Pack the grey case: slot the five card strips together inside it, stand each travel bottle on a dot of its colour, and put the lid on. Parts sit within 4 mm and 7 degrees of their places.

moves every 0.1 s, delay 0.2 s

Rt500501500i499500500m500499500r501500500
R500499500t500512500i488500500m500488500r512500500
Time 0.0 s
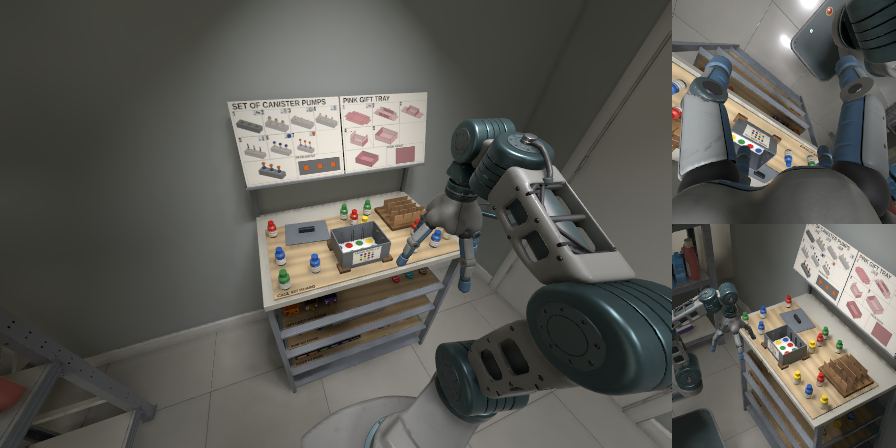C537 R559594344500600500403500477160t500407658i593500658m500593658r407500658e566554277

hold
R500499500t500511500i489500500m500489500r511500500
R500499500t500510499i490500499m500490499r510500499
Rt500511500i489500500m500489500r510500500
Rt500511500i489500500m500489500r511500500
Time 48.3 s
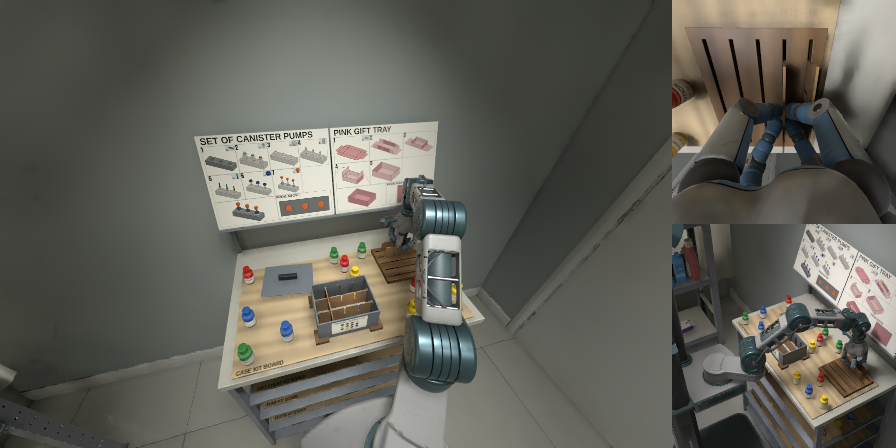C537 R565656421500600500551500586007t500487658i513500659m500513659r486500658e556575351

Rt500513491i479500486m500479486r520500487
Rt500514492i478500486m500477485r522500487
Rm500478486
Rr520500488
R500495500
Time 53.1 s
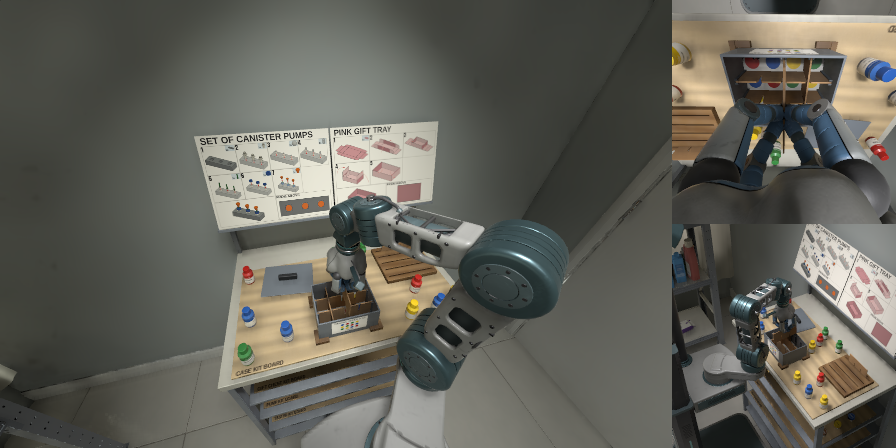C537 R504635354497600508414494550004t500488656i511500657m500511657r488500657e554553297

R500508500499500500500
R500511502498500500500
R499515503497500499500
R499520503496500499500
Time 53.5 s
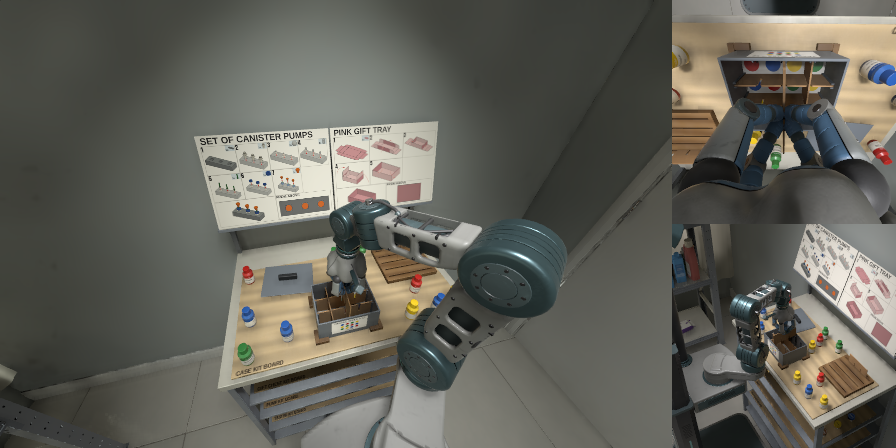C537 R504638353498600507414494550004t500488656i511500657m500511657r488500657e553553298

R499523503496500499500t500512494m500478486
R500523502
R500523500499500500500
R500519500
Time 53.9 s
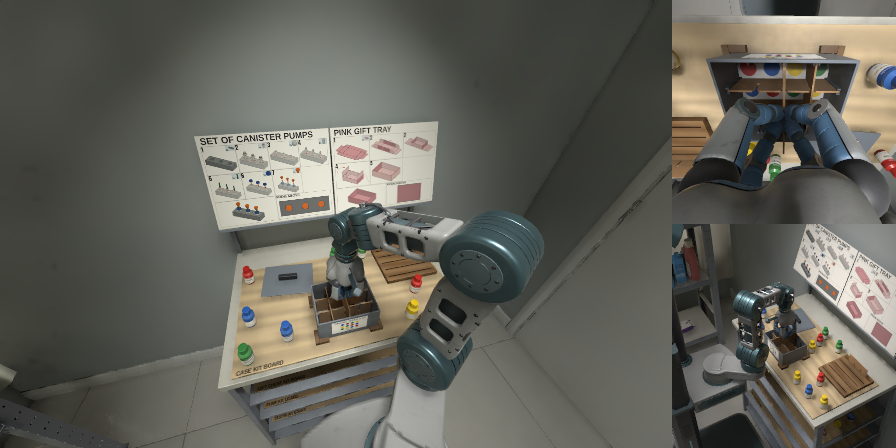C537 R504646354499600502414498551004t500488656i511500657m500511657r488500657e547553304

R500513501
R500507500
hold
hold
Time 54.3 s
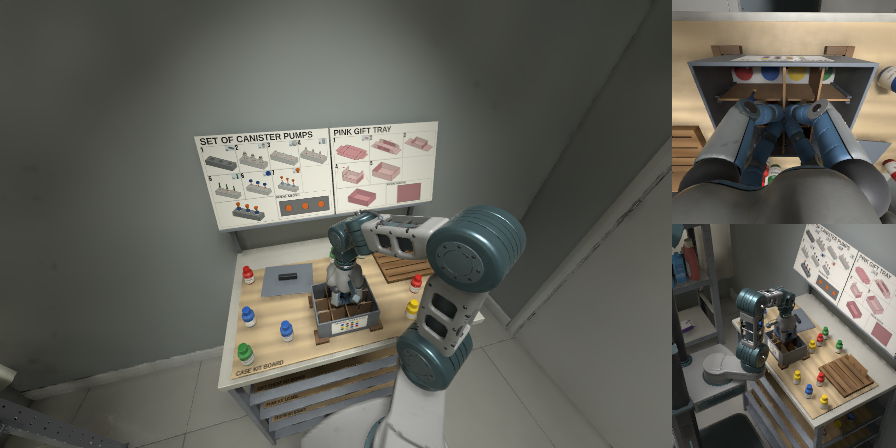C537 R504653354499600501414499551004t500488656i511500657m500511657r488500657e546553306

hold
Rt500506497i489500494m500488494r510500495
Rt500501500i501500500m500499500r499500500
Rt500498500i502500500m500502500r498500500
Rt500496500i504500500m500504500r496500500
Rt500492500i507500500m500508499r493500500
Rt500491500i508500500m500509499r492500500
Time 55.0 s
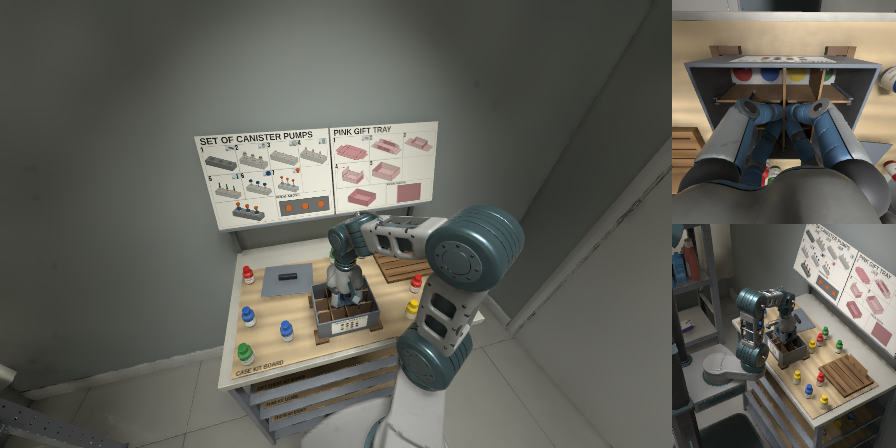C537 R504653354499600501414499551008t500486657i514500657m500514658r486500657e546553306

Rt500494500r494500500
Rt500498500i503500500m500503500r498500500
R501497500t500499501
R500491500t500502499i494500498m500494498r505500498
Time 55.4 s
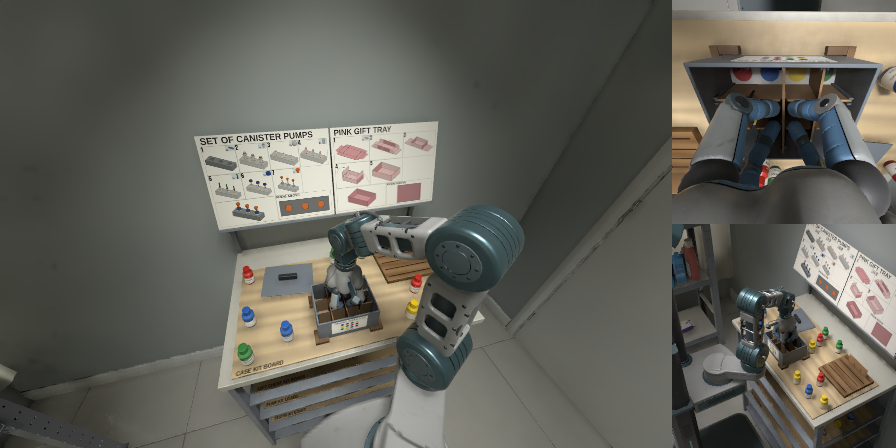C537 R504653354499600501414498551023t500479657i521500657m500521657r479500657e546553306

R499487500t500508497i486500494m500487494r513500494
R498489500499501499500t500513493i479500489m500480489r520500489
R495493499t500500501i500500501m500500501r500500501
R491498498499500499500t500494504i511500505m500509505r490500505
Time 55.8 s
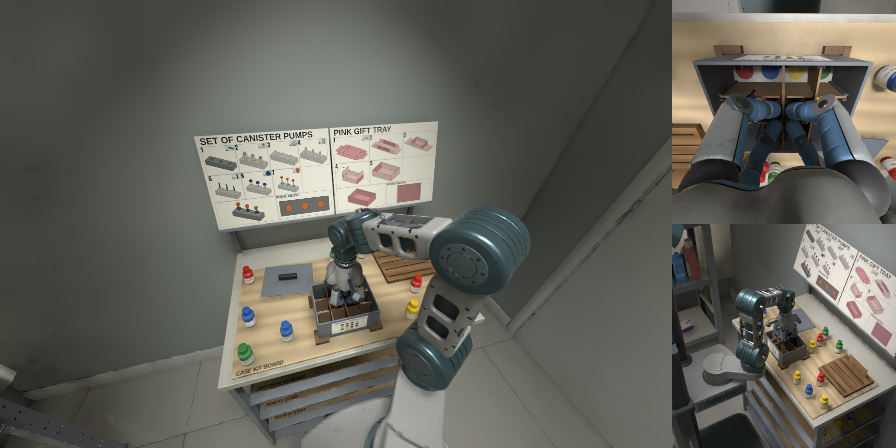C537 R504649354499600501414499551007t500485654i510500653m500512653r489500652e547553305

R491504497i511500505
R496509499t500496502
R499510500
R500510500
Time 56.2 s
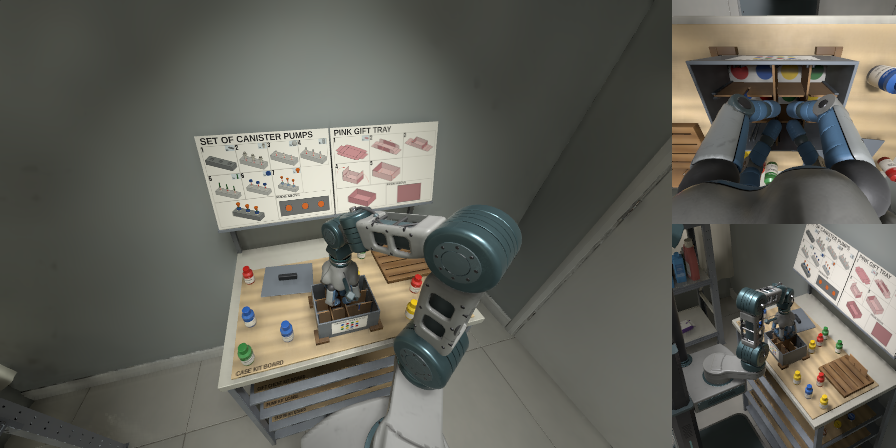C537 R501650353501600500414500551020t500480657i520500657m500520657r480500657e544553306

R500508500
Rt500498500
R500496500
R500485500
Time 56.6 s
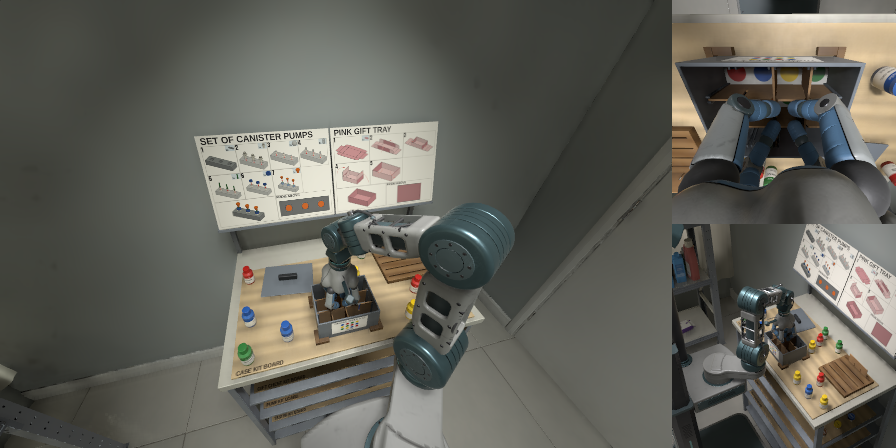C537 R501652354501600500414500551021t500480657i520500657m500520657r480500657e543553307

R502473503500504501500
R507465508500511501500t500501500
R516470519500517501500
R527485532500522501500
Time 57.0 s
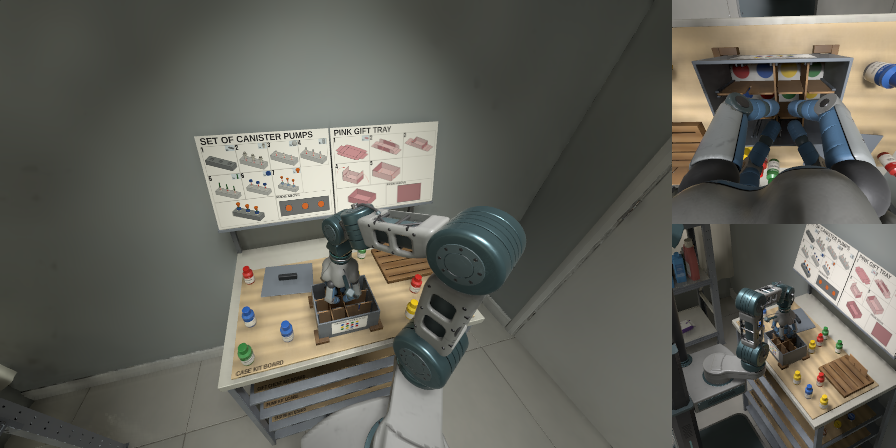C537 R502642355500600500418500557023t500478657i520500657m500520657r479500657e547553304

R536497541499525501500
R538500544500525501500
R538500544501525501500
R538500544501525501500e505504525
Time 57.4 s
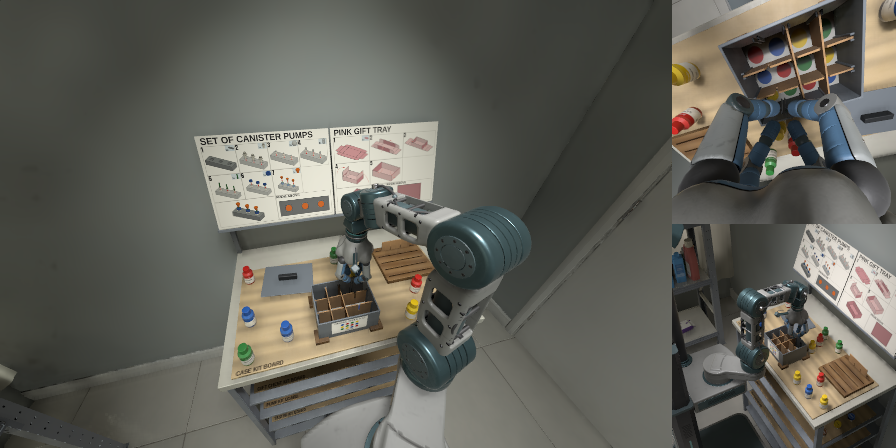C537 R515639370498600500442499581022t500479657i520500657m500520657r479500657e547553308

R538501544501525501500
R538501544501525501500
R536500543502525501500
R536500543502525501500
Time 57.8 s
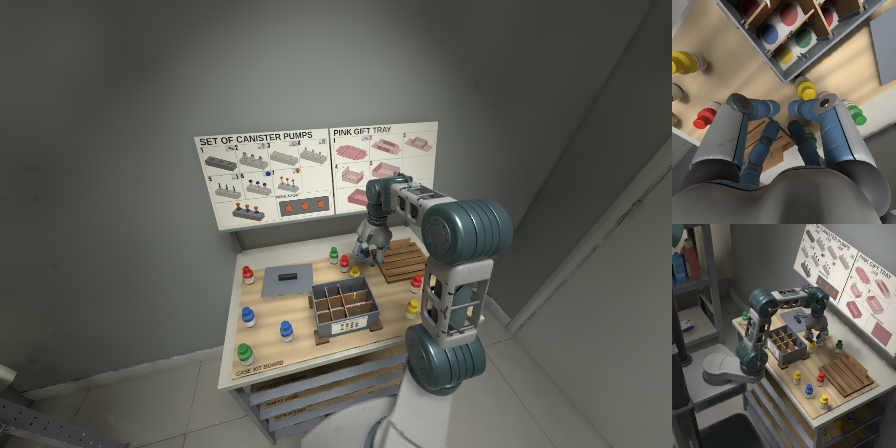C537 R531639389496600501475498597022t500479657i520500657m500520657r479500657e548556320

R537500543502525501500
R537501544502525500500
R536504544502525500500
R534509542502525500500
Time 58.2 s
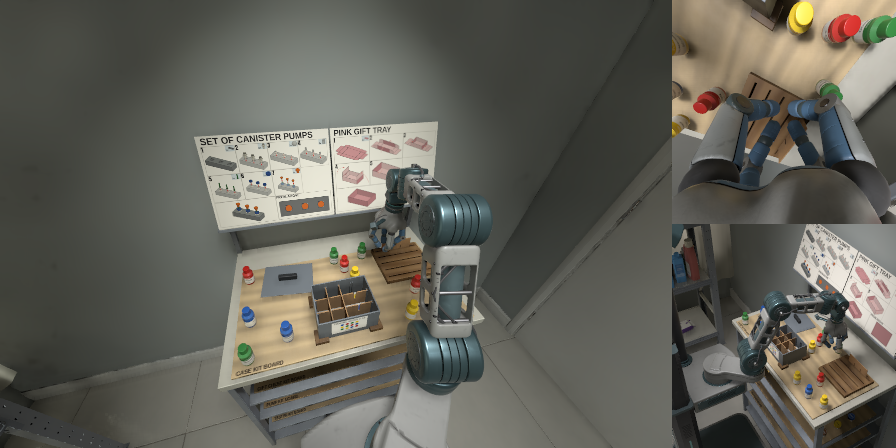C537 R545639405496600504507497600022t500479657i520500657m500520657r479500657e550559330

R531514537502523500500
R524516530502519500500
R517514522502514500500
R510509514502509500500
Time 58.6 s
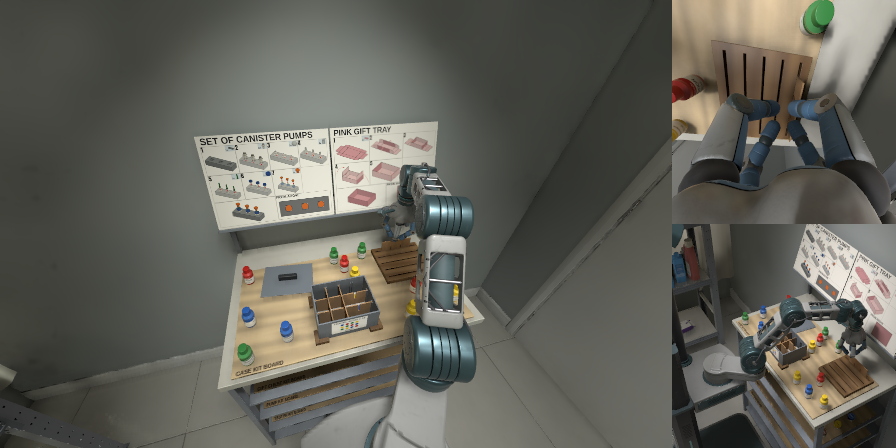C537 R560644423497600506544495590022t500479657i520500657m500520657r479500657e555571347

R505505508501505499500
R501502503501502499500
hold
hold
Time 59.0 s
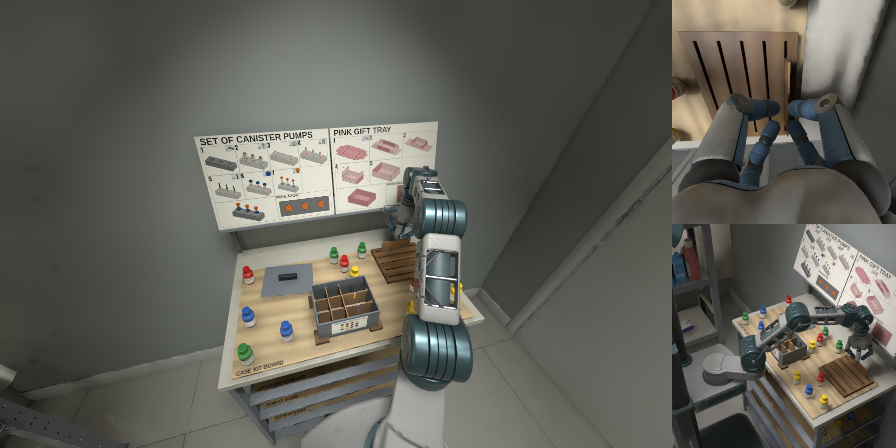C537 R563647427498600508552494585022t500479657i520500657m500520657r479500657e555574351

hold
hold
R500507502
R500514503500499500500
R499518504
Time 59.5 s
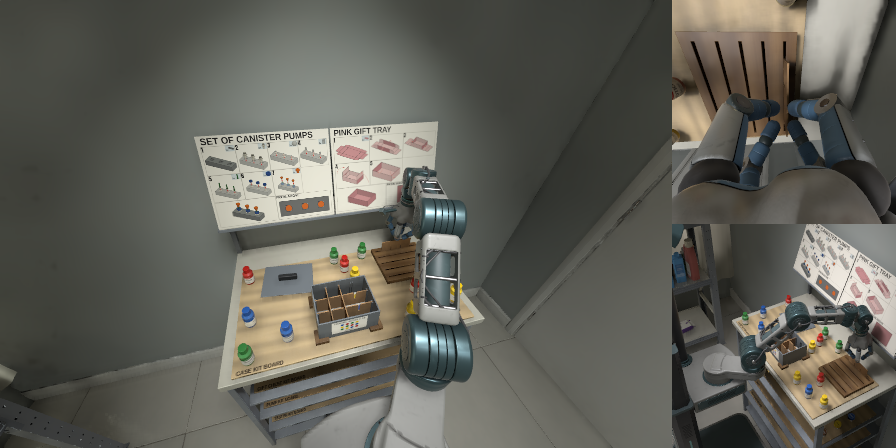C537 R563647427498600509552494585022t500479657i520500657m500520657r479500657e555574351

R499519503
R499515502
R499511501
hold
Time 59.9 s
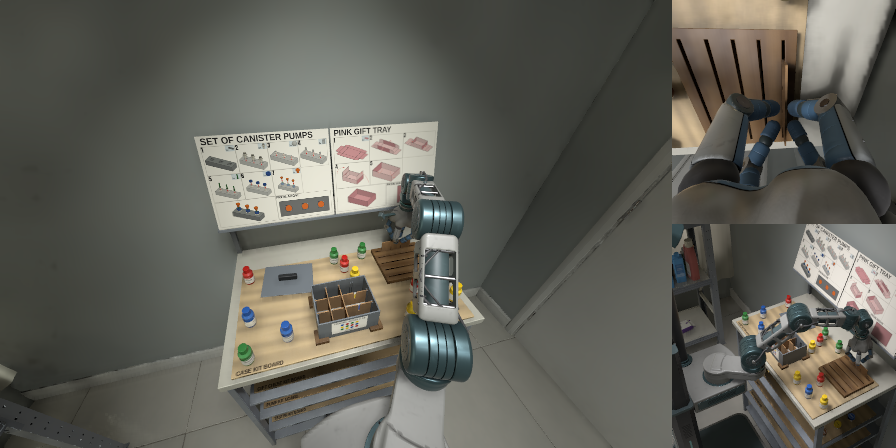C537 R563655429498600508551494586022t500479657i520500657m500520657r479500657e555576353

R500501500
hold
hold
R500500500t500505500i495500500m500495500r504500500
hold
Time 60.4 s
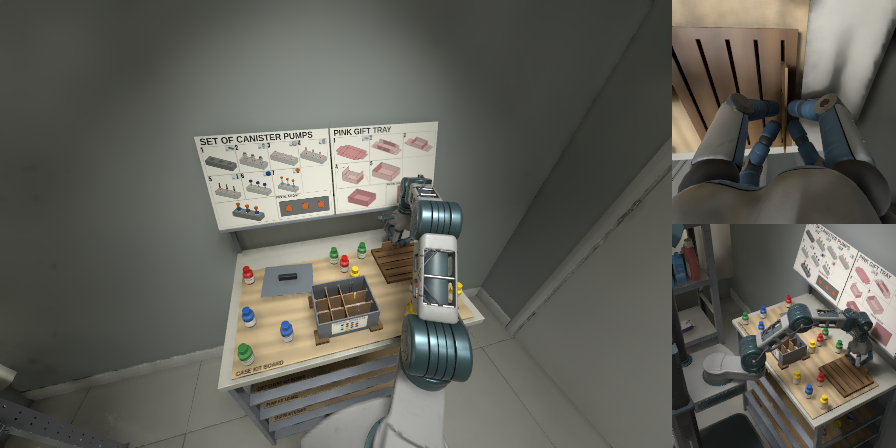C537 R563657429498600508551494586022t500479657i520500657m500520657r479500657e555577353

Rt500505500i495500500m500495500r505500500
Rt500505500i495500500m500495500r505500500
Rt500505500i495500500m500495500r505500500
Rt500505500i495500500m500495500r505500500
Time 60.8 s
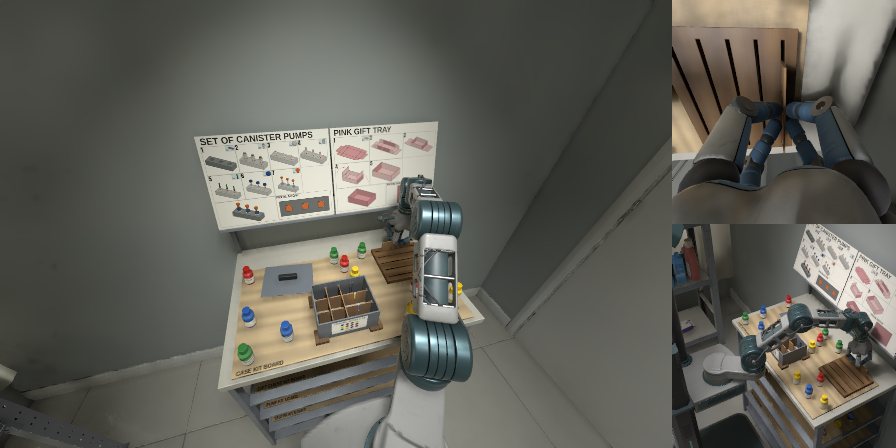C537 R562657429498600508551494586011t500485657i515500657m500515658r484500657e555577353

Rt500501500i499500500m500499500r501500500
Rt500506497i491500495m500491495r508500496
Rt500511493i482500489m500482489r516500490
Rt500515491i477500485m500477485r522500486
hold
Ri479500487m500479487r520500488
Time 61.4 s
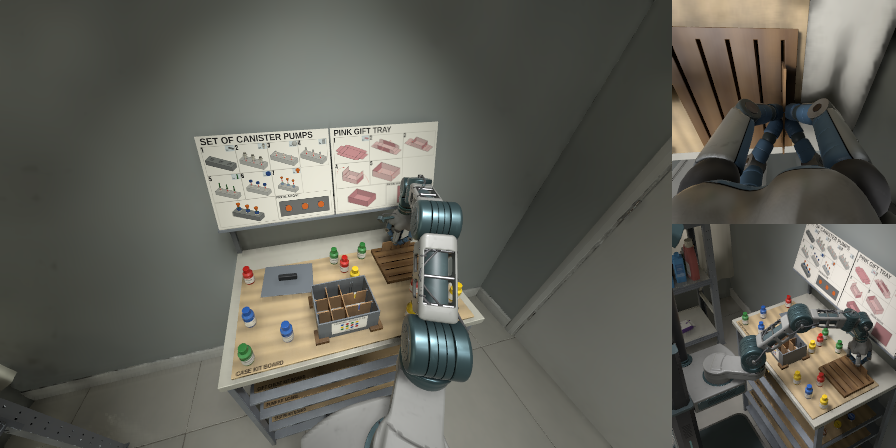C537 R562657429498600508551494586004t500488657i512500657m500512657r488500657e555577353

R500494499r519500488
R500485499
R501473496500496500500
R502463492499488500500
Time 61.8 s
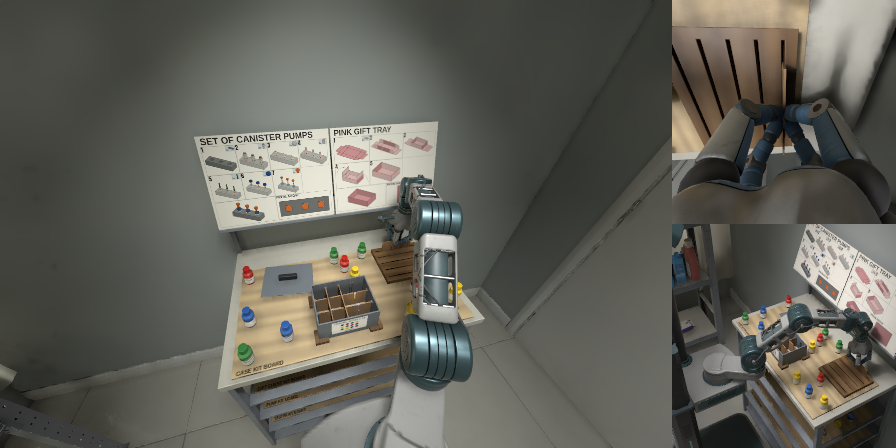C537 R563655429498600508551494586004t500489657i512500657m500511657r488500656e555576353

R501456485499481499500e505488486
R496455478499475498500e504484480
R487463470499473498500
R477479462499473498500
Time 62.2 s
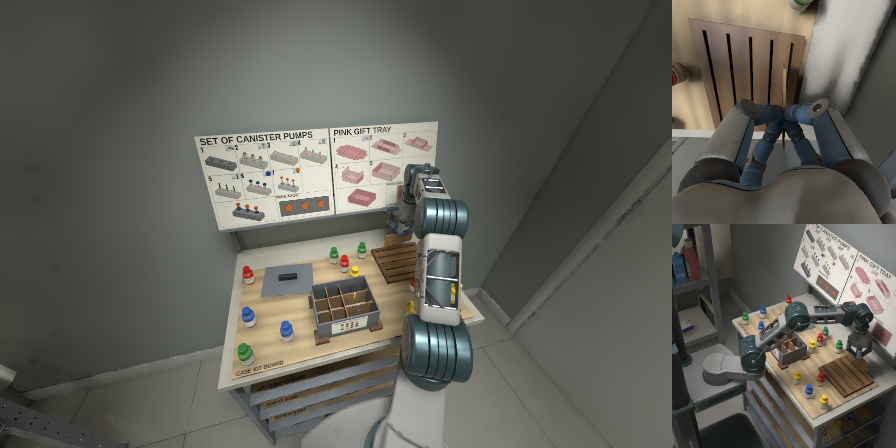C537 R563639424498600507533494594004t500489657i512500657m500511657r488500656e556570346

R470493457499474498500
R468499455499475498500
R467500455499475499500
R467501455499476499500
